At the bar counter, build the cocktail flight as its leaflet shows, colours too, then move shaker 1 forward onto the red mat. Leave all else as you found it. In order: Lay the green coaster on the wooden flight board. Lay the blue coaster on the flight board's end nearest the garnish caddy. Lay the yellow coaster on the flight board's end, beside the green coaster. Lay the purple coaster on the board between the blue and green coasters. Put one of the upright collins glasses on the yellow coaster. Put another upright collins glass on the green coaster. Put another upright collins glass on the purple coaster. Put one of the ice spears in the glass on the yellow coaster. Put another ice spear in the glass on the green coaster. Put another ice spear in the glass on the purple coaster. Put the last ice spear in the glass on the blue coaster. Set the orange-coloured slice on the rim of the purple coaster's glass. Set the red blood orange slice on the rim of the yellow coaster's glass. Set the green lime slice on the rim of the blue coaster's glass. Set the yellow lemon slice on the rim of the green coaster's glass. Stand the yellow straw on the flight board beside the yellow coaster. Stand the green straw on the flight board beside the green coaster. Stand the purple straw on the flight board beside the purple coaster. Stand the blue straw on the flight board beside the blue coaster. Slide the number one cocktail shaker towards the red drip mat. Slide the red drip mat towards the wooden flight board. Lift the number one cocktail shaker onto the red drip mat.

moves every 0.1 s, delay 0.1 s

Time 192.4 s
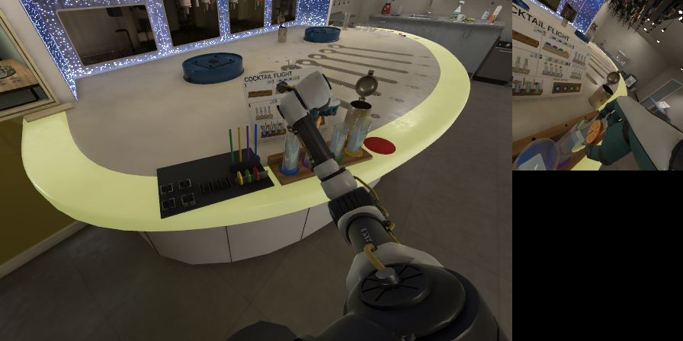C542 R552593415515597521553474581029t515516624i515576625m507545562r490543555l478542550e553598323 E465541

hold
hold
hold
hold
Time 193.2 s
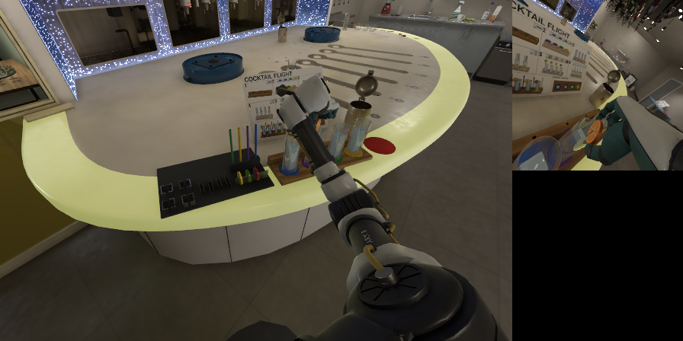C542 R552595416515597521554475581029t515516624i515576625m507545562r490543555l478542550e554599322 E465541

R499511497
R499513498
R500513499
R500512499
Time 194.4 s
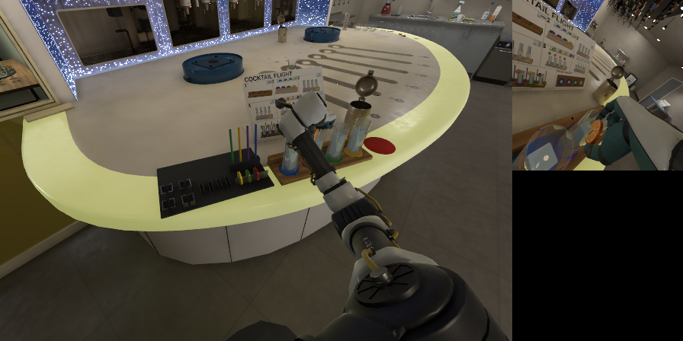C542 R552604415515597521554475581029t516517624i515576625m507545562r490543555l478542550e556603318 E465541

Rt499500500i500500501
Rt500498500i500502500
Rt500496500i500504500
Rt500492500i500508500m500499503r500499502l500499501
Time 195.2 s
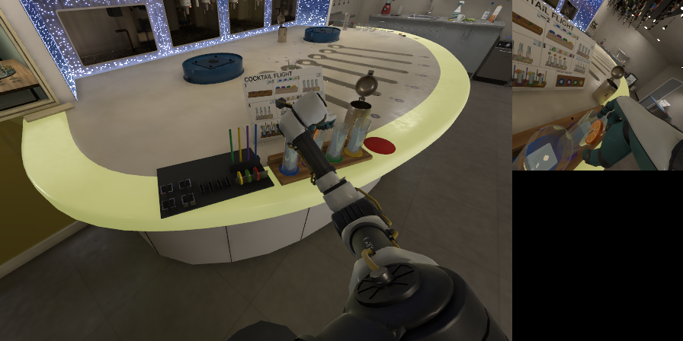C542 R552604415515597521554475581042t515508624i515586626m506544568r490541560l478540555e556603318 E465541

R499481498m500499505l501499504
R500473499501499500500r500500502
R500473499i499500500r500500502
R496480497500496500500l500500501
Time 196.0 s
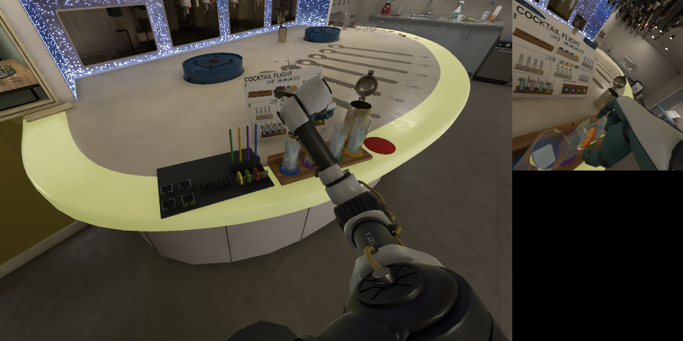C542 R546594413512597523542474587042t516508624i515585626m507543574r490540566l479539560e557600320 E465541

R450507481500479500500
R447512481500479500500
R445517481500478501500
R447522481500478501500
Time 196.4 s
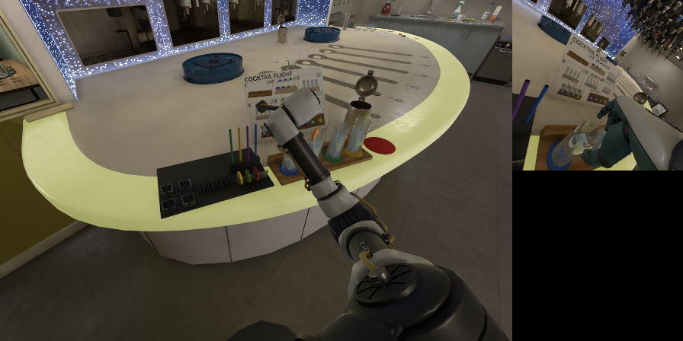C542 R527598407505597526515474595042t516508624i515585626m507543574r490540566l479539560e554606317 E465541

R450526482500479500500
R454530483500479500500
R459532485500479500500
R467533488500479501500
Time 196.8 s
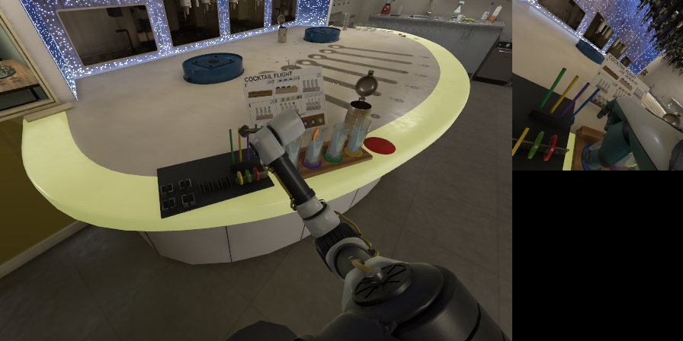C542 R508609401498597526487474596042t516508624i515585626m507543574r490540566l479539560e546615310 E465541

R477530492500482501500
R487527495500486501500
R495522497500492501500
R499515498
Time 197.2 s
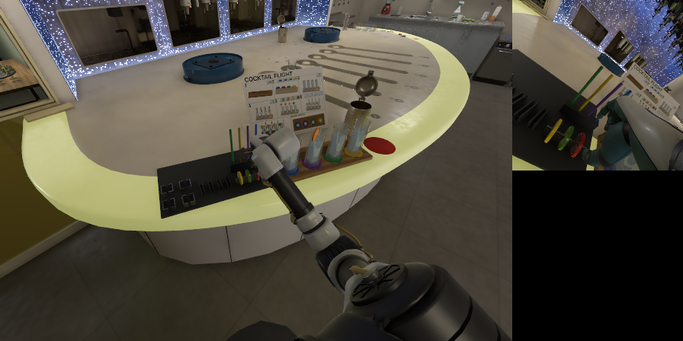C542 R499621398491597524466474590042t516508624i515585626m507543574r490540566l479539560e547620304 E465541

R500506499500499500500
R499500499
hold
hold
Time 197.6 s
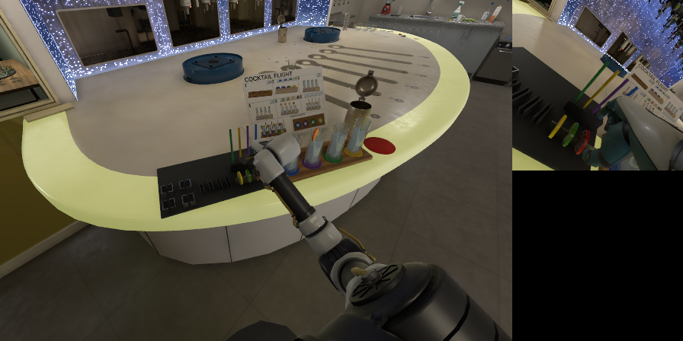C542 R499624398491597524464474590042t516508624i515585626m507543574r490540566l479539560e548620303 E465541

hold
hold
hold
R500505499
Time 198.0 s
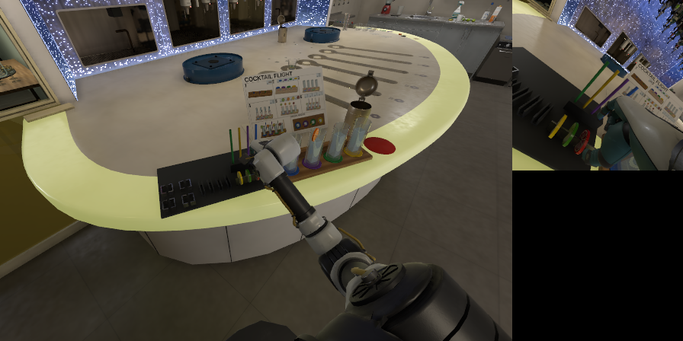C542 R499624398491597524464474590042t516508624i515585626m507543574r490540566l479539560e548620303 E465541

R500513499
R500520498
R499521498
R499519498500501500500
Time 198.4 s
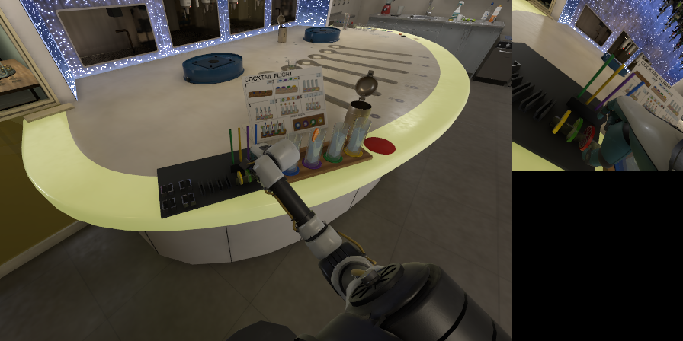C542 R499630398491597524464474590042t516508624i515585626m507543574r490540566l479539560e548622301 E465541

R499515499
R500508499
hold
hold
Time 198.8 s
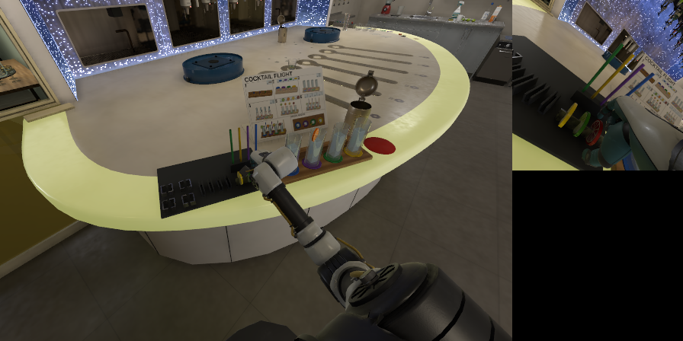C542 R499636398491597524465474590042t516508624i515585626m507543574r490540566l479539560e548624298 E465541

hold
Rt499511500i500490500
hold
Rt500511500i501489500
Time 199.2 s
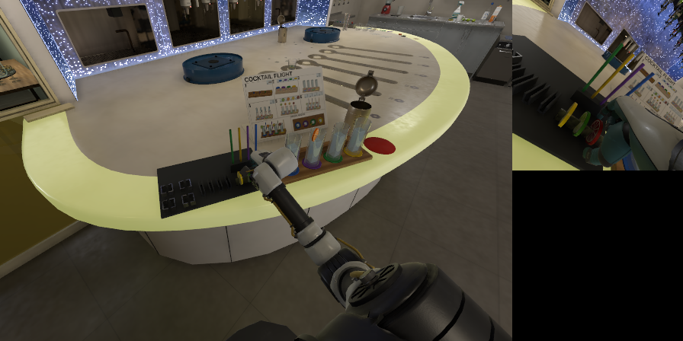C542 R499636398491597524465474590033t515513625i515580626m507543574r490540566l479539560e548624298 E465541

Rt500498500i500498500
Rt501502500i501494499r500500499l500500499
Rt501507499i501490498m500500497r500500497l500500498
Rt501511498i502488498l501500497
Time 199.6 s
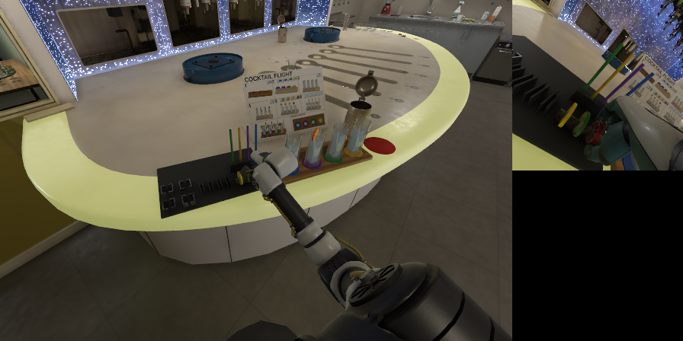C542 R499636398491597524465474590030t515515625i515576626m507543574r490540565l479539559e548624298 E465541

Ri501489498m500500497r500500497
Rt500512498i501487498m500500497r500500497l501501497
Rm500500497r500500497
Rm500500497r500500497l500500498
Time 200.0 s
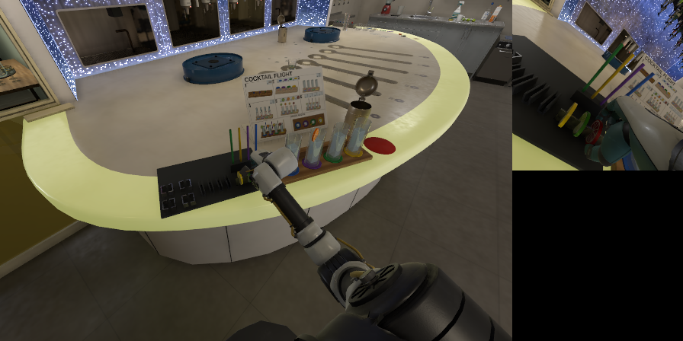C542 R499636398491597524465474590029t515516624i515576625m507543569r490540561l479540555e548624298 E465541

Rm500500497r500500497l500500498
hold
R499496498t501512499m500500497r500501498l500501498
R499487498
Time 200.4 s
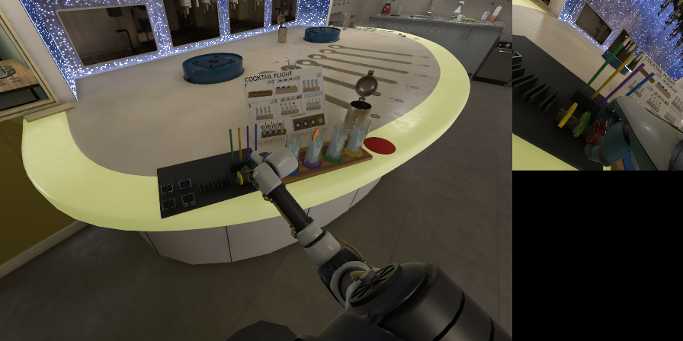C542 R499636398491597524465474590029t515516624i515576625m507543566r491540558l479540553e548624298 E465541

R500476499
R501464500500501500500m500501499r499501499l500501499
R503458501500503500500
R507451505500506500500
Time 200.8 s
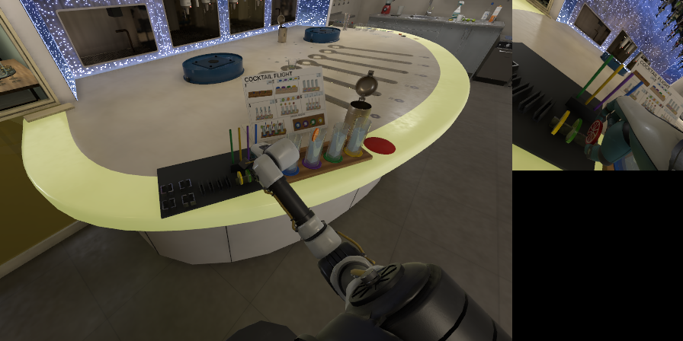C542 R499626398491597524466474590029t515516625i515576625m507544564r490541557l478541551e548622301 E465541

R514447509500509500500m500501499r500501499
R523446514500512500500
R530450516500514499500
R537456518500515499500
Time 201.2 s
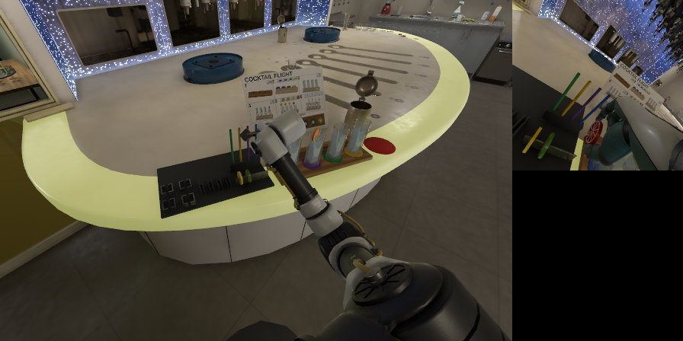C542 R506607403494597525478474594030t515516625i515576625m507545563r490542556l478541551e548615310 E465541

R541462519500515500500
R546468520500516500500
R549474519500517500500
R552480519500517499500
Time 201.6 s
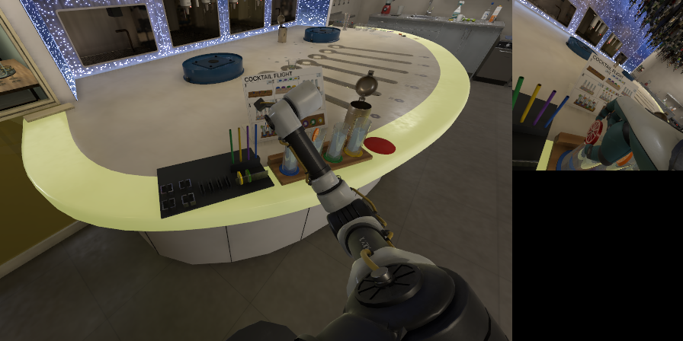C542 R523593411499597525499475597030t515516625i515576625m507545562r490542556l478541551e553604319 E465541

R554484518500516499500
R555489518501516500500
R556492517501515500500
R556495516501515499500
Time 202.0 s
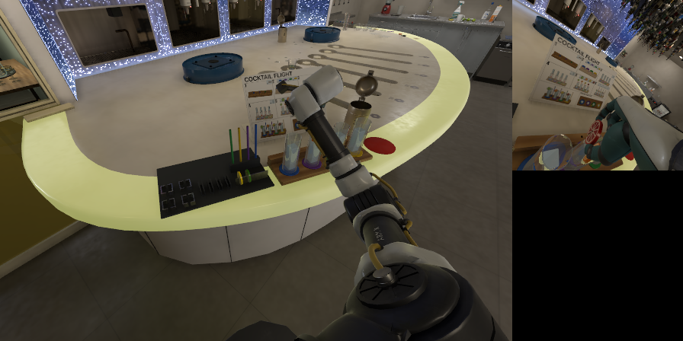C542 R545588418505597525520475595030t515516625i515576625m507545562r490542556l478541551e562595322 E465541

R556497516500514499500
R556499516500513500500
R556500515500512500500
R557502515501511499500
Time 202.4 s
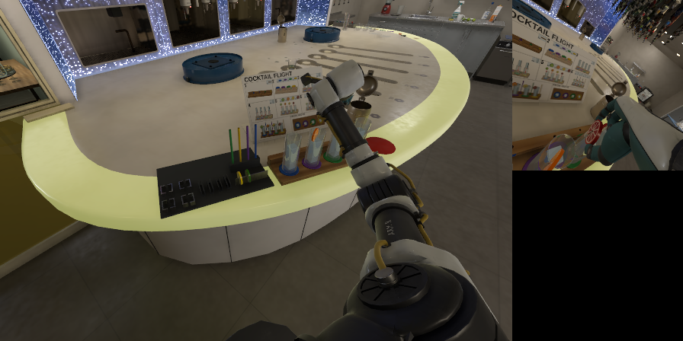C542 R567588425509597523537475590030t515516625i515576625m507545562r490542556l478541551e567588322 E465541

R556503514501510499500
R555504514501510499500
R552504513501509499500
R540504510501506499500
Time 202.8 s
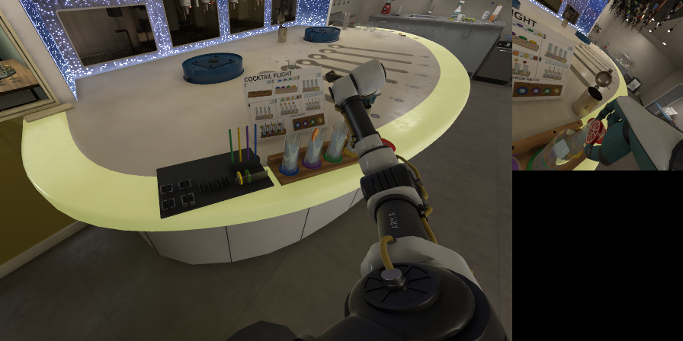C542 R590590431512597522549475583030t515516625i515575625m507545562r490542556l478541551e567583325 E465541

R528504507500504499500
R514507503500503499500
R504510500
R499508498
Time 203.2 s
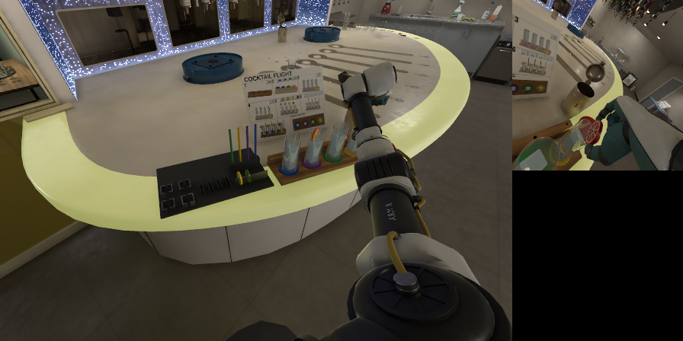C542 R600593434514597521554475581030t515516625i515575625m507545562r490542556l478541551e563577329 E465541

hold
hold
hold
hold
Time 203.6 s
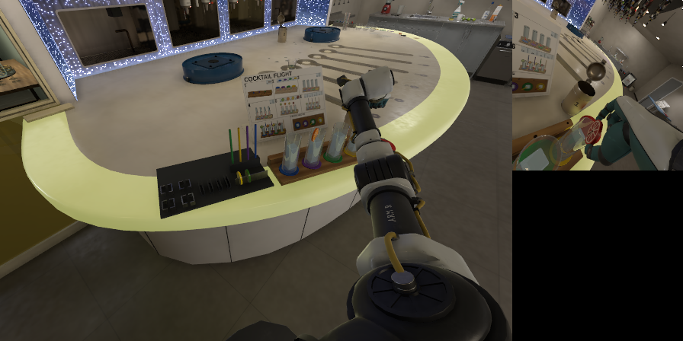C542 R601595434514597521554475580030t515516625i515576625m507545562r490542556l478541551e563579328 E465541

hold
hold
hold
hold
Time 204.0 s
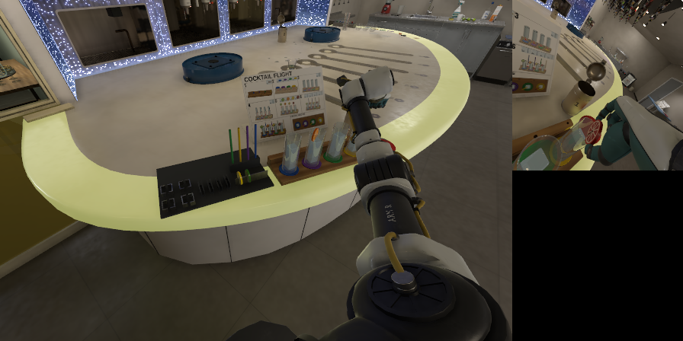C542 R600595434515597521554475580030t515516625i515576625m507545562r490542556l478541551e563579328 E465541

R499498496
hold
hold
hold
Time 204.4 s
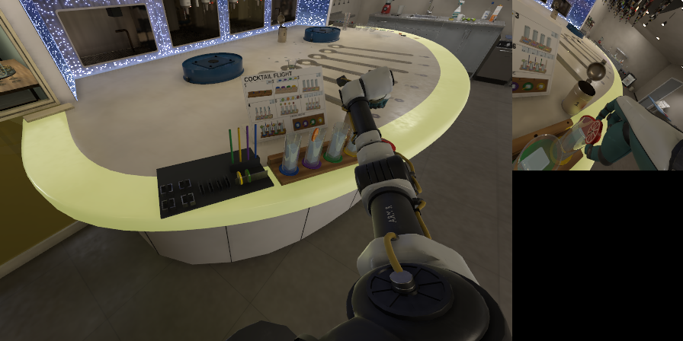C542 R600595434515597521554475580030t515516625i515575625m507545562r490542556l478541551e564579328 E465541

R500502497
R501506498
R501512498
R500514498
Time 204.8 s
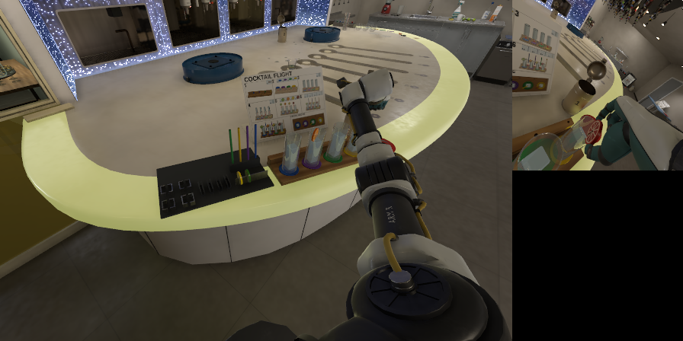C542 R601597434515597521554475580030t515516625i515576625m507545562r490542556l478541551e564580328 E465541

R499514498
R499511498501499501500
R499508497
R500505497
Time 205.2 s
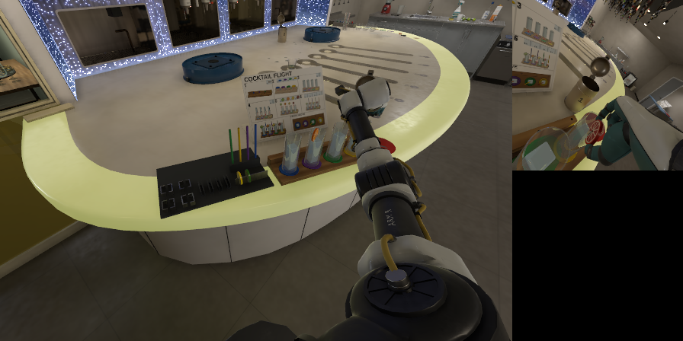C542 R601603434514597521553475581030t515516625i515575625m507545562r490542556l478541551e565582327 E465541

R499502497
hold
hold
hold
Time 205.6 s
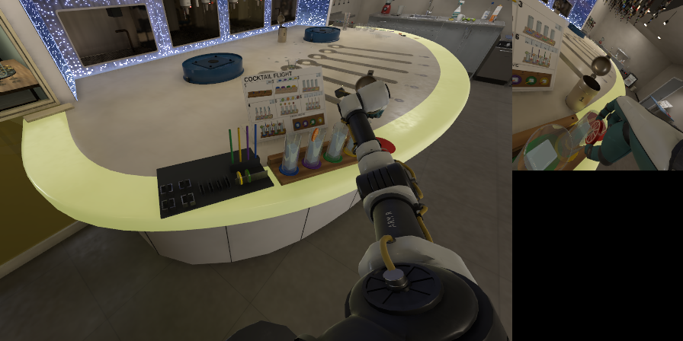C542 R601604434514597522553474581030t515516625i515576625m507545562r490542556l478541551e566583326 E465541

hold
hold
Rt501506499i501494499
Rt500501500i500499500
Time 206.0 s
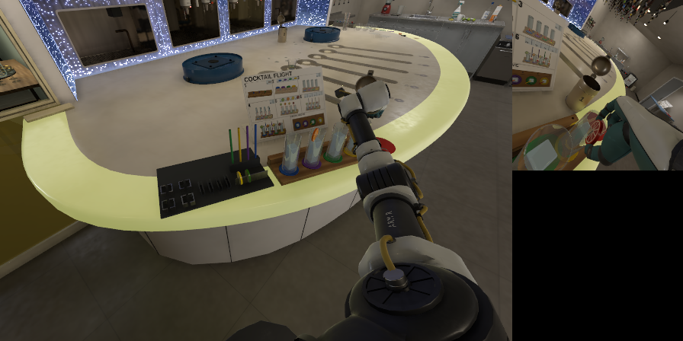C542 R601604434514597522553475581030t515516625i515576625m507545562r490542556l478541551e566583326 E465541

Rt500498500i500502500
Rt500496500i500504500
Rt500491500i500509500m500499503r500499502l500499501
Rt500494500m500499506r500497503l501497503
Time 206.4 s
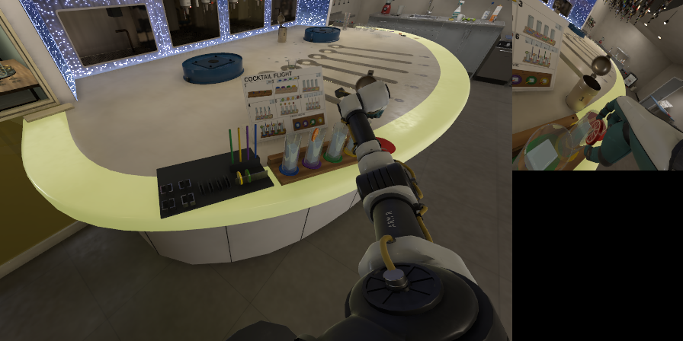C542 R601604434513597521553475581035t515513624i515579625m507545563r490542556l478541551e565583326 E465541

Rt500497500i500504500r500499506l500498505
Rm500500506r500499504l500499503
R500491498m500500506r500500503l500500502
R500480498r500500502l501500502
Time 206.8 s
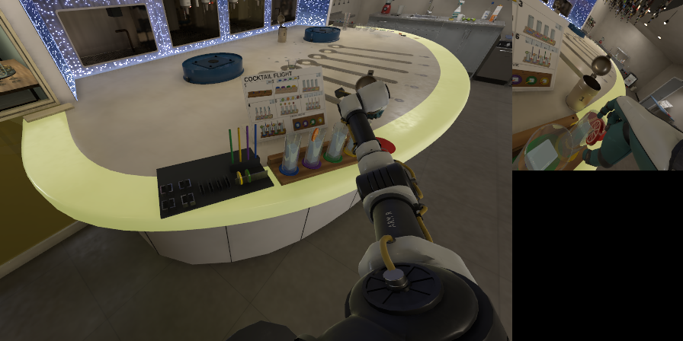C542 R601604434513597521553475581042t515508625i515585626m507544570r490540562l478539556e565583326 E465541

R499473497r500500502
R498473497m500500501r500500502l501500502
R492479495500499499500r500500502l500500502
R481484492500497499500r500500502
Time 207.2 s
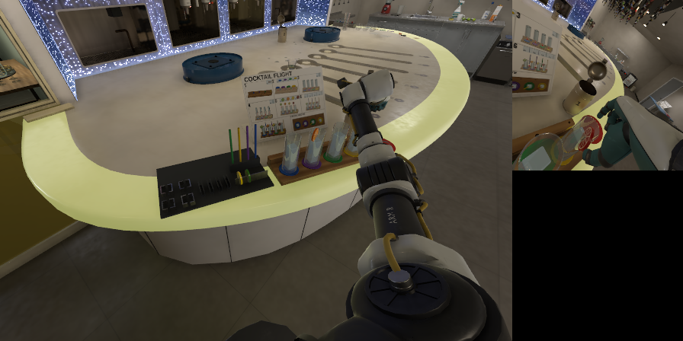C542 R600595434513597522553475581042t515508625i515585626m507544574r490540564l479539558e565580327 E465541

R467487489500495500500l500500501
R454487486500493500500
R445488483500492500500
R440489482499491501500
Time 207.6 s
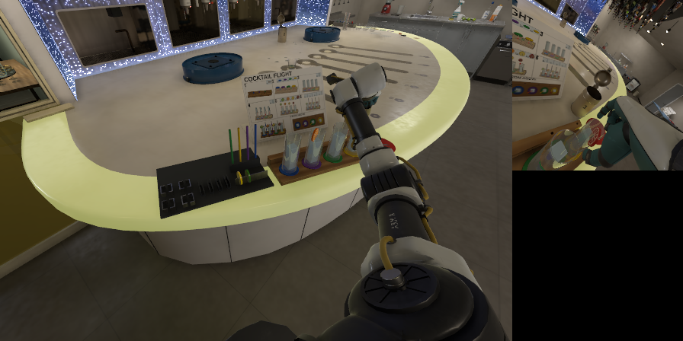C542 R587591430513597523547474584042t515508625i515585626m507544574r490540566l479539559e568583325 E465541

R439491482499489501500
R439493483499488501500
R439496482500487500500
R439499482500486501500
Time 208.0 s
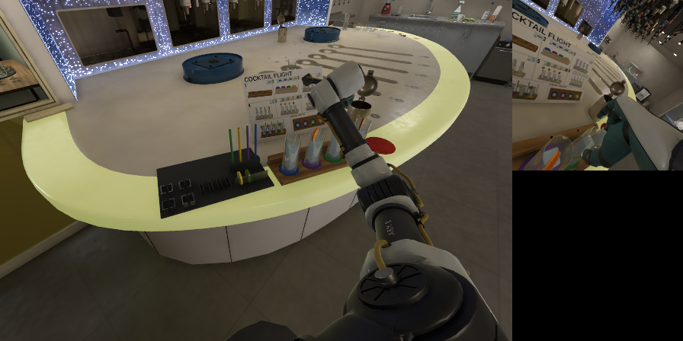C542 R563588424509597524534474590042t515508625i515585626m507544574r490540566l479539559e567588322 E465541

R440503481500484501500
R441506481499482501500
R443510480499481500500
R444515478500481500500
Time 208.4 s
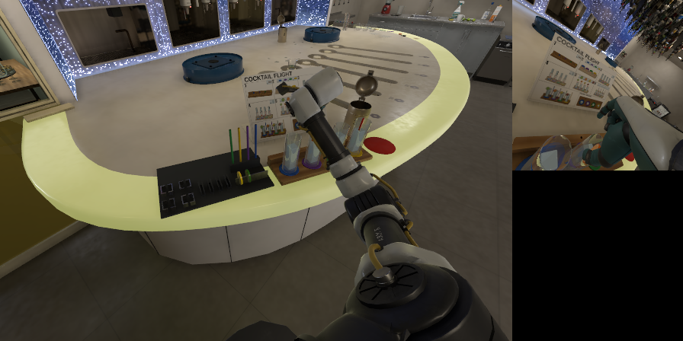C542 R540590417504597525514474596042t515508625i515585626m507544574r490540566l479539559e562595321 E465541

R446519477500481500500
R447522476500482501500
R449524475500483501500
R450527474500484501500
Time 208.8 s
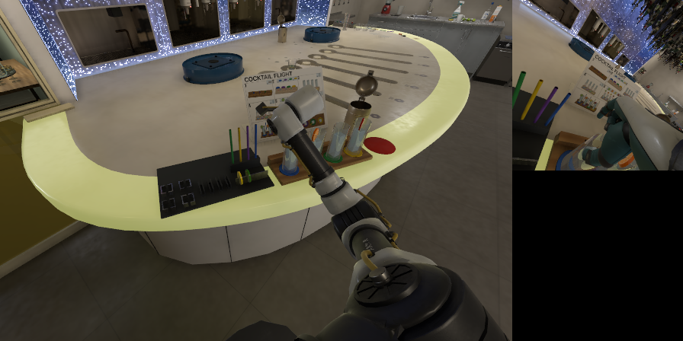C542 R519598409498597526490474596042t515508625i515585626m507544574r490540566l479539559e556604318 E465541

R452528474500486500500
R454530474500488500500
R458533475499489500500
R465534479499491500500
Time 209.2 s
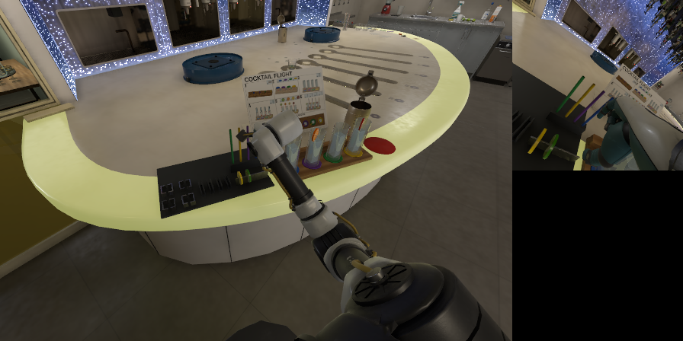C542 R500610399493597525472474593042t515508625i515585626m507544574r490540566l479539559e545616310 E465541

R476531485500493500500
R487527491
R496519496500498501500
R500509499
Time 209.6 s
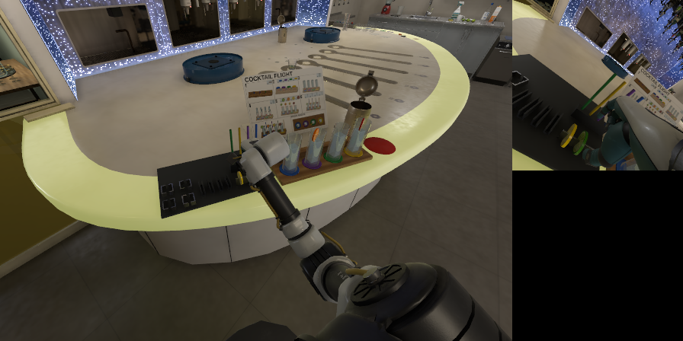C542 R491623394491597524465475590042t515508625i515585626m507544574r490540566l479539559e538623302 E465541

hold
hold
hold
hold
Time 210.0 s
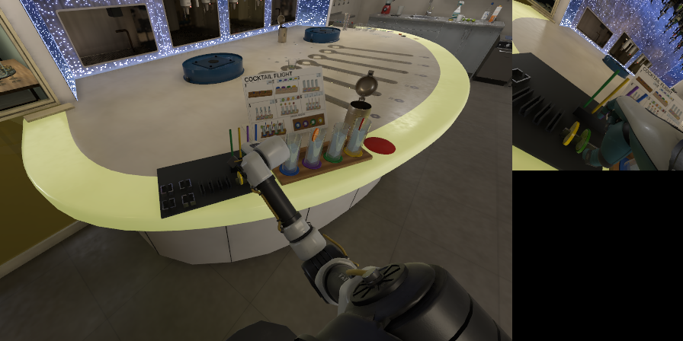C542 R492624395490597523465475590042t515508625i515585626m507544574r490540566l479539559e539624301 E465541

hold
hold
hold
hold
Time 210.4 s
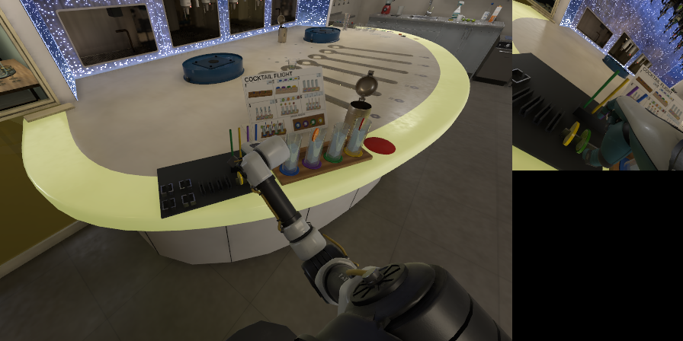C542 R492624395490597523465475590042t515508625i515585626m507544574r490540566l479539559e539624301 E465541

R500498500
hold
hold
hold
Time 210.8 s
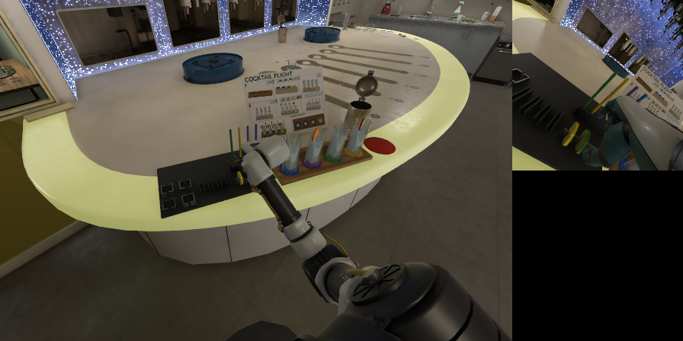C542 R492624395490597523465475590042t515508625i515585626m506544574r490540566l479539559e539623301 E465541

R499506499
R499513499501501499500
R499520499
R500520499
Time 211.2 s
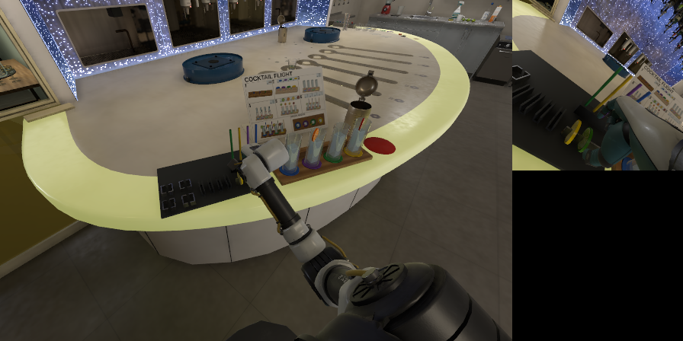C542 R492628395491597524465474590042t515508625i515585626m507544574r490540566l479539559e538624300 E465541

R500519499
R500515499
R500508499
hold
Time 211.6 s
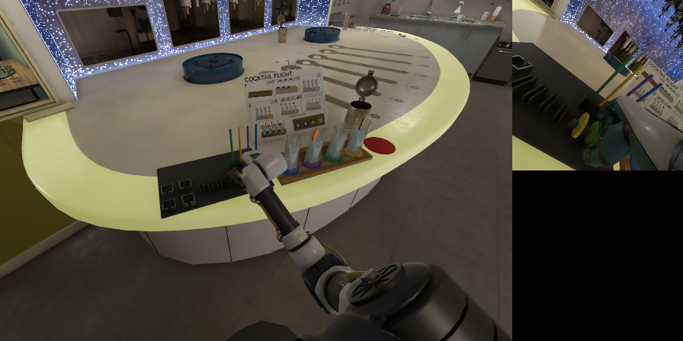C542 R492635395491597524465474590042t515508625i515585626m507544574r490540566l479539559e538626297 E465541

hold
hold
Rt500511500i500489500
hold
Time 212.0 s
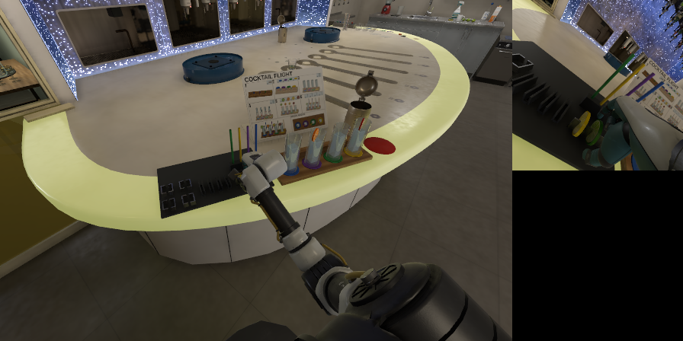C542 R492636395491597524465474590041t515508625i515585626m507544574r490540566l479539559e539626296 E465541

Rt500510500i500489500
Rt500498500i500498500
Rt500502499i501494499m500500499
Rt501508499i502490498m500500497r500500497l500501498
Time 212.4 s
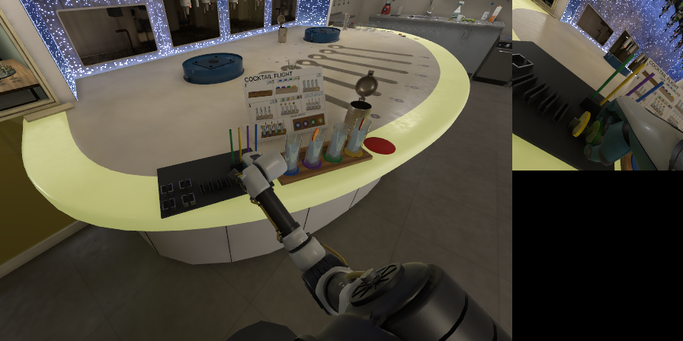C542 R492636395491597524465474590031t515514625i515577626m507544574r490540566l479539559e539626296 E465541

Rt501511498i502489498l501500497
Rm500500497r500500497l501501497
R499498498t501512498i501488498m500500497r500500497l501501498
Rm500500497r500500497l500500498
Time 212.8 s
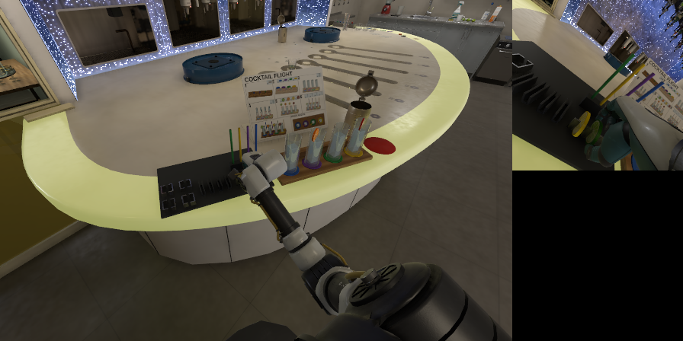C542 R492636395491597524465474590029t515515624i516575625m507544570r490540562l479540556e539626296 E465541

Rt501512499m500500497r500500497l500500498
Rm500500497r500500497l500500498
hold
R500496498m500500497r500501498l500501498
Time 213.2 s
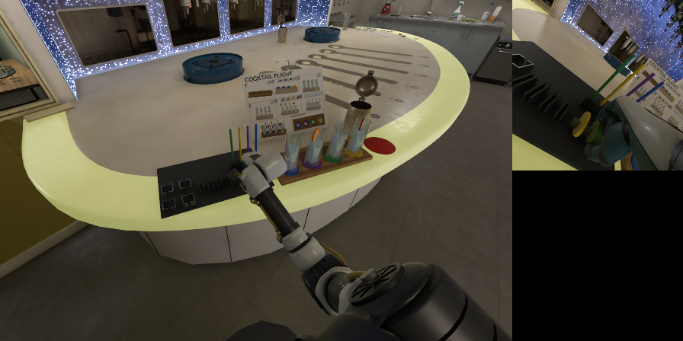C542 R492636395491597524465474590029t515515624i516575625m507544566r490540559l479540554e538626296 E465541

R500487499
R500476499
R500471499500502500500m500501498r499501499l500501499
R501471498500504500500
